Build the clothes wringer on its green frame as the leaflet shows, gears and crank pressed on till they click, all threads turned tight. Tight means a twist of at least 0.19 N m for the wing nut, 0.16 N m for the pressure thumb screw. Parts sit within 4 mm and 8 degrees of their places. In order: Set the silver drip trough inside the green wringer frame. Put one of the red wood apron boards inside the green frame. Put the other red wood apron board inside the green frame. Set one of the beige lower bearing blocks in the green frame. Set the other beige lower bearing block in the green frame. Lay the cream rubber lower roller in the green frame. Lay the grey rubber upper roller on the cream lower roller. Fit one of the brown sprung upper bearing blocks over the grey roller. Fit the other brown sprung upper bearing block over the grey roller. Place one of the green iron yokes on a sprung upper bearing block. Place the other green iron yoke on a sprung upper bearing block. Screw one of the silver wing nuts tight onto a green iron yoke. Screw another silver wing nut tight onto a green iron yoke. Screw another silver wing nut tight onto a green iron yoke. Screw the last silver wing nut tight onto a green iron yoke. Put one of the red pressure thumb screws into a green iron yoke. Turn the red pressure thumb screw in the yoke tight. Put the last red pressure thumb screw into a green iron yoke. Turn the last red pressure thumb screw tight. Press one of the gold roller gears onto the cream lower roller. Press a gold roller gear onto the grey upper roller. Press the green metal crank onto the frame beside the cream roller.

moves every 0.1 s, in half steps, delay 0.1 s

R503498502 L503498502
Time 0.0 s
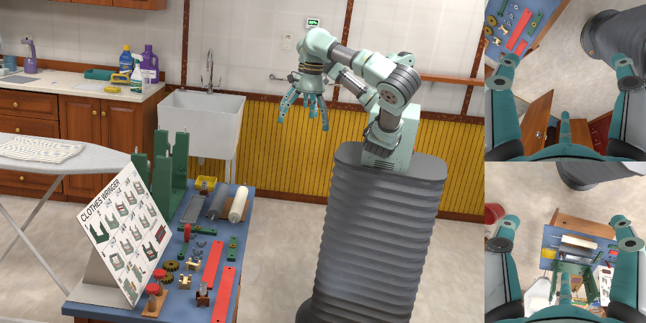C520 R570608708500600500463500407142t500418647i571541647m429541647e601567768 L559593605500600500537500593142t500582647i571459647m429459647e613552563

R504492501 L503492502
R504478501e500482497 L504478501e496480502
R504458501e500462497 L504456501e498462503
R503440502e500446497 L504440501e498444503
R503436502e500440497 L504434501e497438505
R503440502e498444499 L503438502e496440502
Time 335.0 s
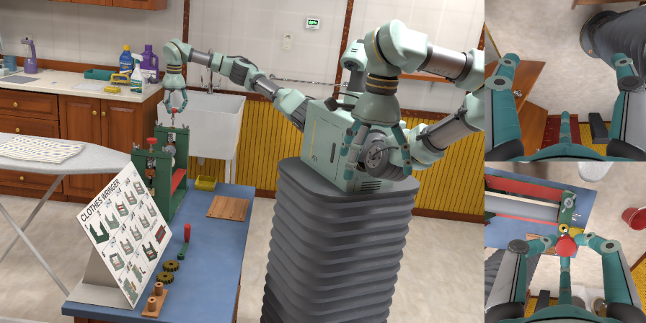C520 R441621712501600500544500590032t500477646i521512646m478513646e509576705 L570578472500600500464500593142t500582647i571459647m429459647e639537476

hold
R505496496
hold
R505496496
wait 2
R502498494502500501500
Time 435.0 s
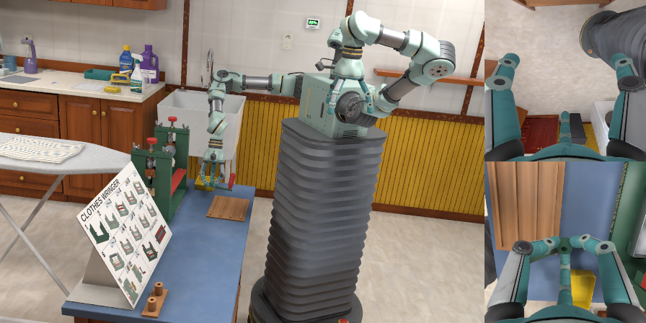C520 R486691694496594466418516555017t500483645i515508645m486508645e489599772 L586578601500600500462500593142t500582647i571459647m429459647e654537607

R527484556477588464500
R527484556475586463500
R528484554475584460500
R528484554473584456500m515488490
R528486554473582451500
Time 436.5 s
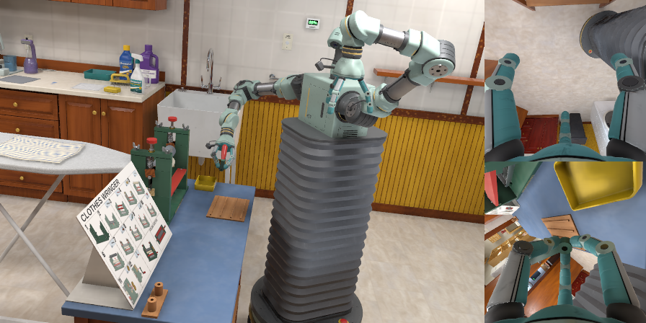C520 R494683723493568427590536525017t500483645i515508645m486508645e516619829 L586578602500600500462500593142t500582647i571459647m429459647e654537607

R454490526471560430500
R451490524471558427500
R449492523470554425500
R449492523469552424500t500515492i487490493
R449490523469550424500
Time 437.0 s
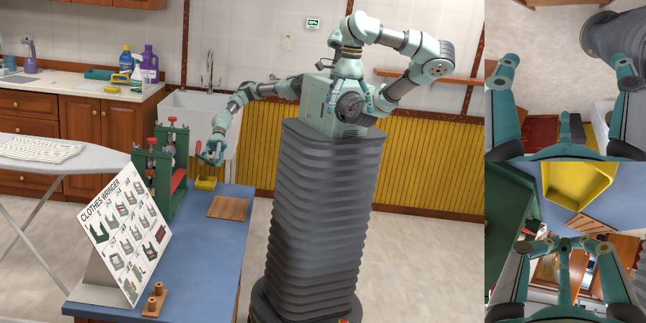C520 R484681728492555417597484480017t500483645i513510645m484506645e521621833 L586578602500600500462500593142t500582647i571459647m429459647e654537607

R449490523468548421500i489490493m518491489
R449490523469544419500
R450490521469540416500
R449490520469538416500
R449490520469536416500i490489494m519492489
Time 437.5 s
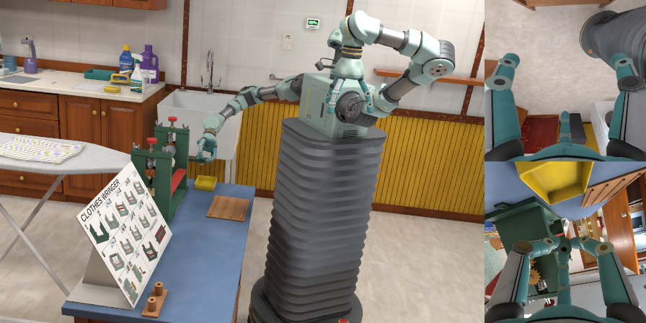C520 R472680733491540409559428463017t500483645i513509645m484506645e523627833 L586578602500600500462500593142t500582647i571459647m429459647e654537607

R448492522469532416500
R448490522470528415500
R449490523468526414500
R450492521469522412500
R449492523469520412500
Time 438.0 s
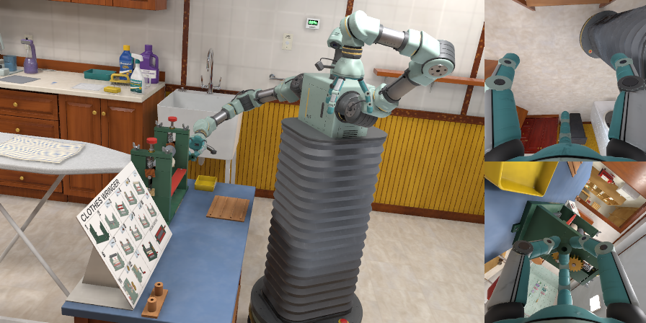C520 R461678737490524403495403477017t500483645i513509646m484506645e521632828 L586578602500600500462500593142t500582647i571459647m429459647e654537607

R448492522469516412500t499516492i489489493m519492489
R448490522471514410500
R449492520471512410500
R453492518472508416500
R459492513475506425500
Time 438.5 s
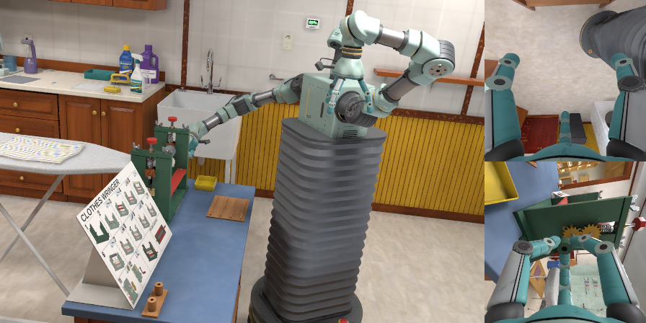C520 R449676742490508401434425501017t500483645i514508646m485507645e515636819 L586578602500600500462500593142t500582647i571459647m429459647e654537607

R471492496481502447500
R482494480489502467500
R492496477t499515492i486490492m516490490
hold
hold
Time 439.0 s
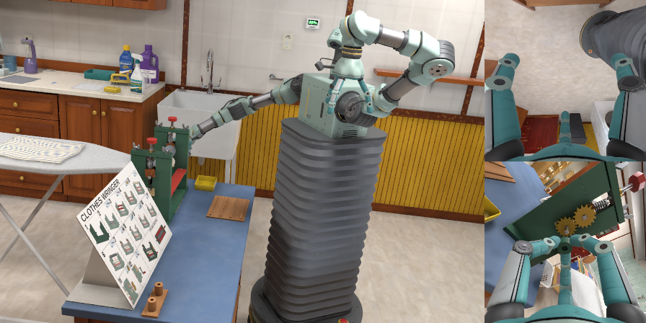C520 R444676740490500401414450509017t500483645i515507646m487508645e510639809 L586578602500600500462500593142t500582647i571459647m429459647e654537607

hold
hold
Rt499515492i485491492
R504496501
R506496499
hold
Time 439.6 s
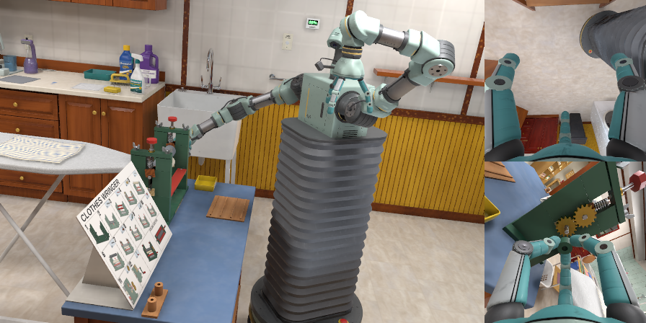C520 R444676740489500401414450509017t500483645i515508646m487508645e510639808 L586578602500600500462500593142t500582647i571459647m429459647e654537607

hold
hold
R500494480501498496500t499515492i484492492m515489491
R495492459501496491500
R494490447503494490500
R494492449503496490500
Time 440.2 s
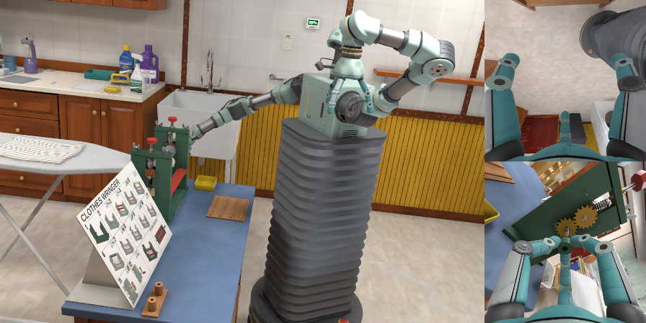C520 R443675737490500400413452508017t500483645i515508646m486508645e509639807 L586578602500600500462500593142t500582647i571459647m429459647e654537607

R496492460
R498494469
R500494483
R501496491
hold
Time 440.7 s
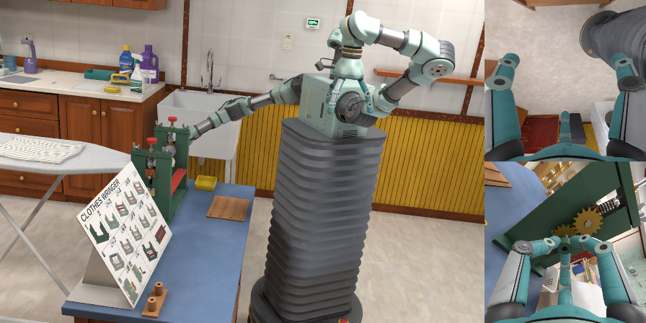C520 R442675729492502400411456506017t500483645i514509646m486508645e507639803 L586578602500600500462500593142t500582647i571459647m429459647e654537607

R503496500
hold
R503496500t499518490i481488488m520487487
R503496490t499527482i470482476m530481475
R501496478t499530479i467480472m533479471
R500496473t499530479
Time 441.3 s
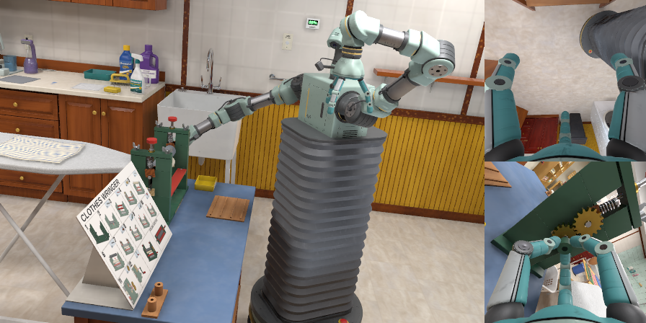C520 R442675728492502400411456506016t500484645i514508646m486508645e506639802 L586578602500600500462500593142t500582647i571459647m429459647e654537607

R500496473t499529480m533479471
R499496474t499529480
R501496471
R500496466
R499496460
